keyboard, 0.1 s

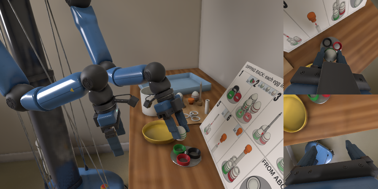R -99 366 495, 19 98 2, 4 1 -100, 94. L 107 375 535, 34 87 -36, -72 0 -69, 41. Base. Camera 463, -3 39 92, 100 7 0

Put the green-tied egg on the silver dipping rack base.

L> f3 w1 x1
